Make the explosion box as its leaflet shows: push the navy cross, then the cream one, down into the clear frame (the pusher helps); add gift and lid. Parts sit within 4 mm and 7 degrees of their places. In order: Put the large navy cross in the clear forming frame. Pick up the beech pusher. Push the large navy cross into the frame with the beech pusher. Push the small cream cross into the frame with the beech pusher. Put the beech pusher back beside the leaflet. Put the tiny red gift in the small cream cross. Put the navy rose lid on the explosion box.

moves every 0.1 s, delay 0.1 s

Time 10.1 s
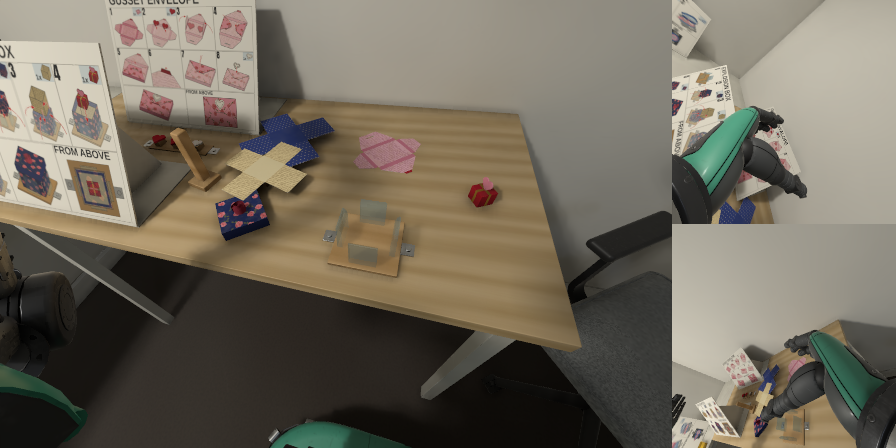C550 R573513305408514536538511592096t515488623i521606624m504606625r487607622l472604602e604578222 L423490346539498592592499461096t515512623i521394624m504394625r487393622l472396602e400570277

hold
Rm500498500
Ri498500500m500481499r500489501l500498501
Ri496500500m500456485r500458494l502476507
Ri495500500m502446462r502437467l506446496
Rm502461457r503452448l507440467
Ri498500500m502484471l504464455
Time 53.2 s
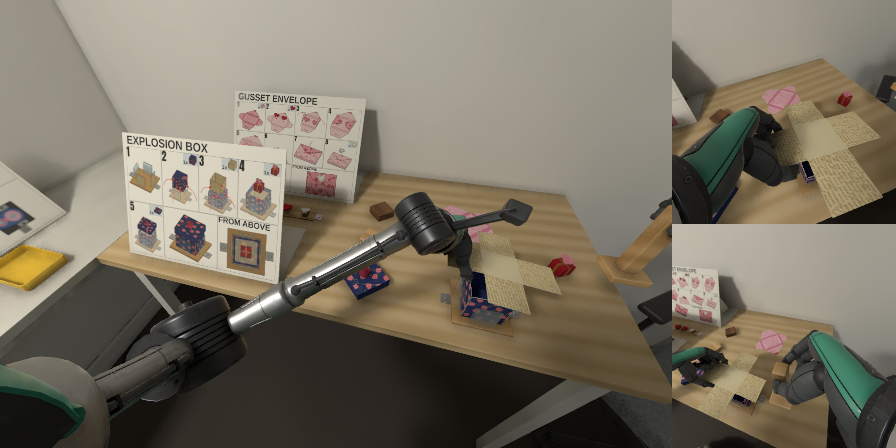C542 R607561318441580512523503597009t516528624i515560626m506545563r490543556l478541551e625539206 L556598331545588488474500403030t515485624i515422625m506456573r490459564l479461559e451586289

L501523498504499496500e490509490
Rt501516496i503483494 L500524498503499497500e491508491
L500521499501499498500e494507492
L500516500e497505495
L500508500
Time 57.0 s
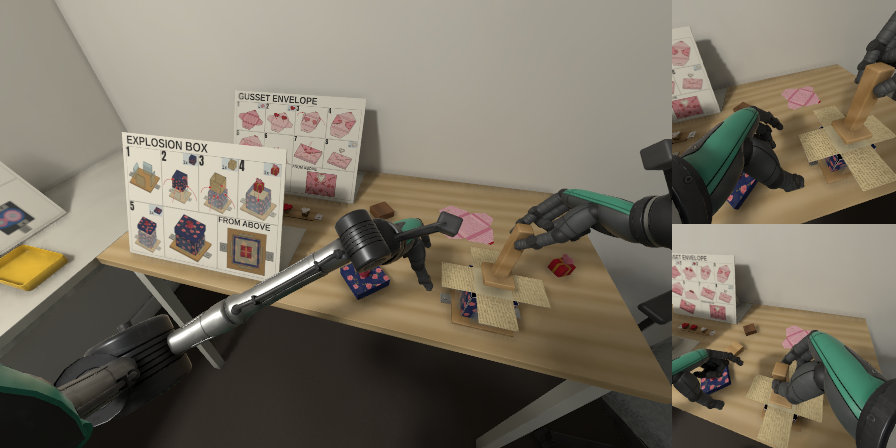C542 R569578328441580514527503596009t515528624i516560626m506545563r490543556l478541551e622555220 L534599332552586496481507402056t515502624i515405625m506456574r490459566l479461560e432590283

L439501502500497500500
L439501503500497500500
L438500503499497500500e443472479
L438500503499497500500e443463478
L438500503500497500500e445454475
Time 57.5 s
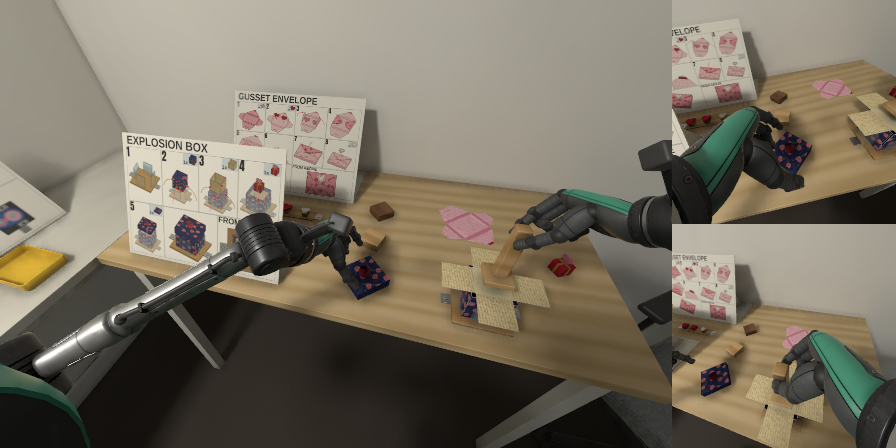C542 R570578328441580514527503596009t515528624i516560626m506545563r490543556l478541551e622555220 L498599333552585499488506401056t515502624i515405625m506456574r490459566l479461560e395577269

L441500503500497500500e451446476
L447500503500497500500e459435481
L457500502500498501500e470431489
L473498501e483431502
L482499501500500500500e495431511
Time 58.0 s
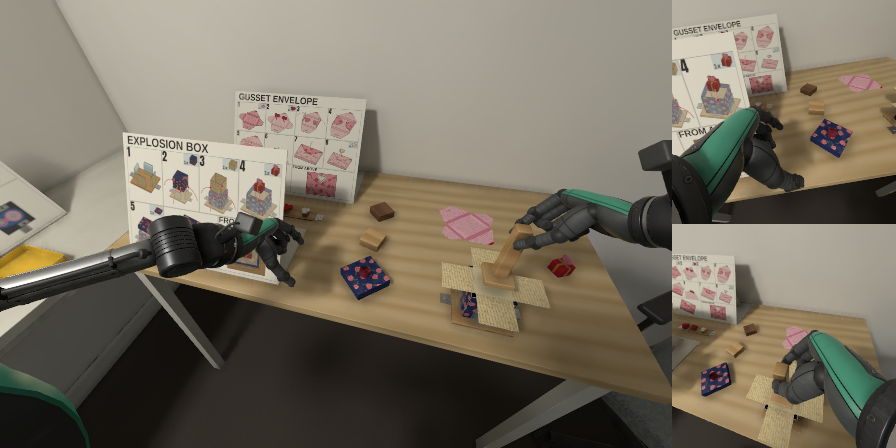C542 R570578328441580514527503596009t515528624i516560626m506545563r490543556l478541551e622555220 L474600334552586501492507401056t515502624i515405625m506456574r490459566l479461560e378550261

L488499501500499500500e498455508
L494500500e499484502
Le500499500
L499500500
hold
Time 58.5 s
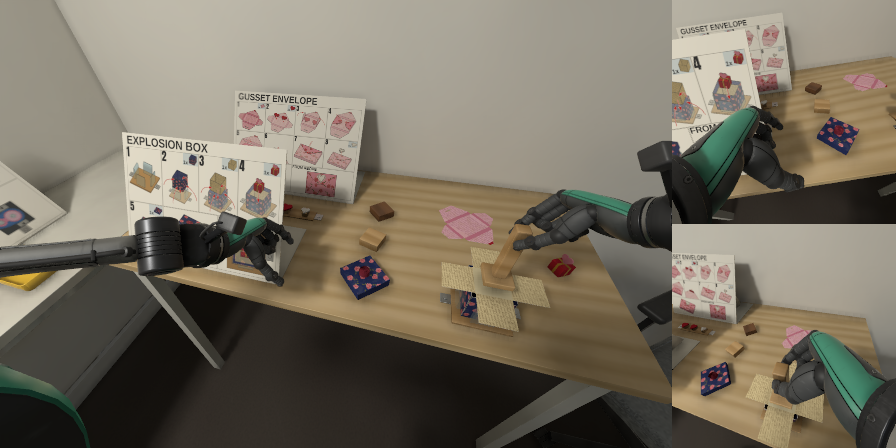C542 R569578328441580514527503596009t515528624i516560626m506545563r490543556l478541551e622555220 L469600334552585502493506400056t515502624i515405625m506456574r490459566l479461560e376531264

hold
R500505500501500500500
R500512500503499500500
R500516499503499500500
R500515499t502517495i502484494
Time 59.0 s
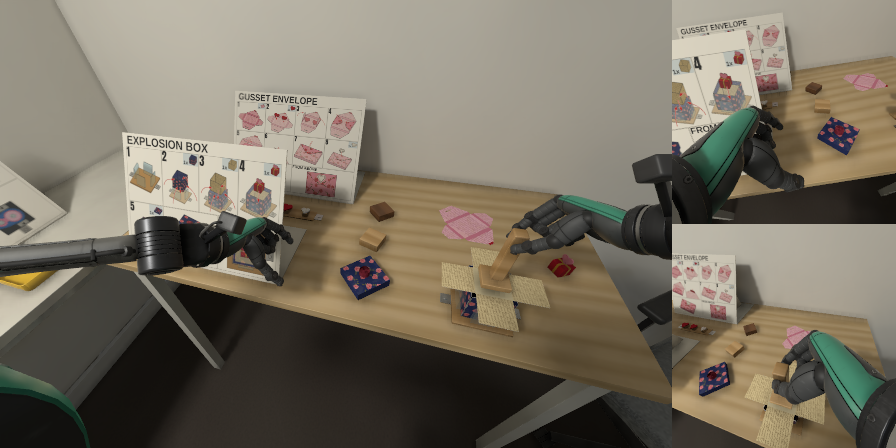C542 R569581328441579515526501597009t515528624i516560626m506545563r490543556l478541551e622556219 L469600334552586502493506400056t515502624i515405625m506456574r490459566l479461560e376531264

R499514499501500499500
R499513498
R499516498
R500515500
R500516500
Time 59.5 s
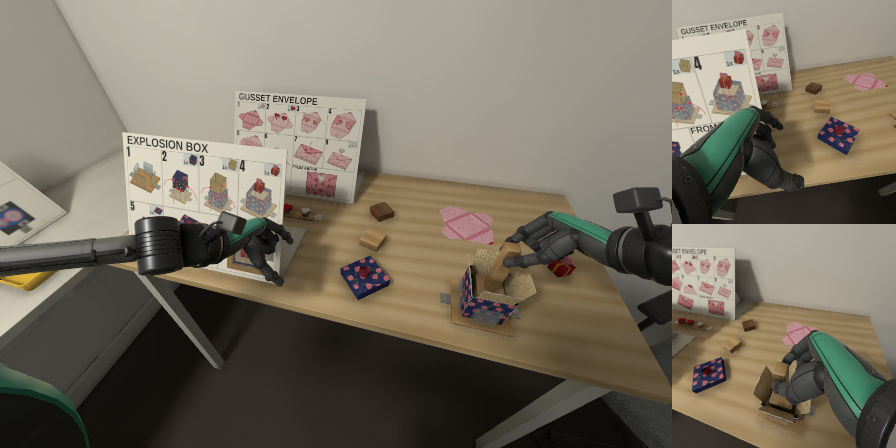C542 R569590328442580516526499597009t516528624i515560626m506545563r490543556l478541551e621557217 L469600334552586502493506400056t515502624i515405625m506456574r490459566l479461560e376531264

R500517500
R500517500
R500517500
R500516500
R500515500
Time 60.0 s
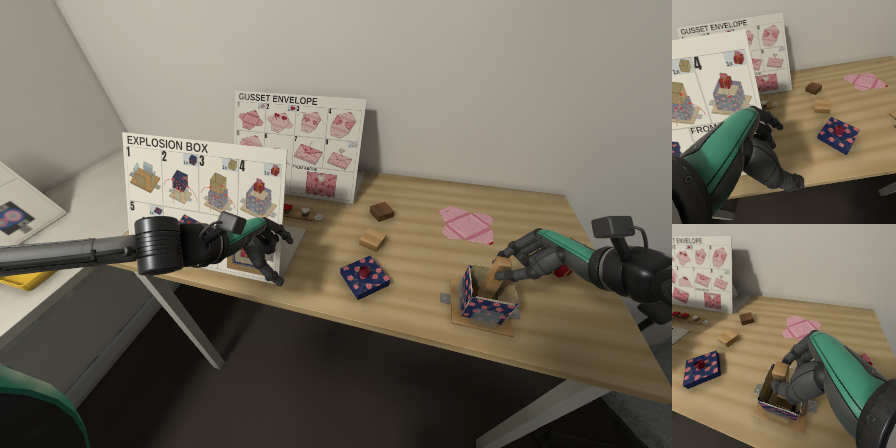C542 R569599328442580516526499597009t516528624i515560626m506545563r490543556l478541551e620560216 L469600334552586502493506400056t515502624i515405625m506456574r490459566l479461560e376531264

R500511499
hold
hold
R500502500
hold
R500494500
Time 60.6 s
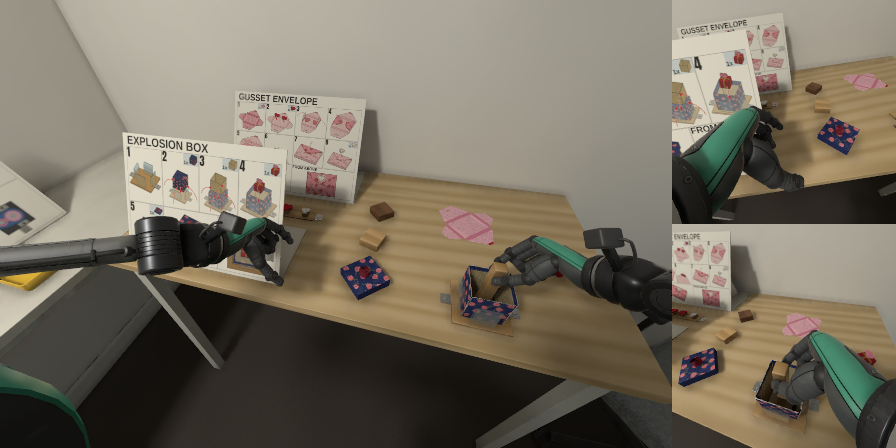C542 R569601328442580517526499597009t516529624i515560626m506545563r490543556l478541551e620561216 L469600334552586502493506400056t515502624i515405625m506456574r490459566l479461560e376531264

R500482499
R500464500
R500449500
R491448504499501500500
R478459510497502499500e496503529
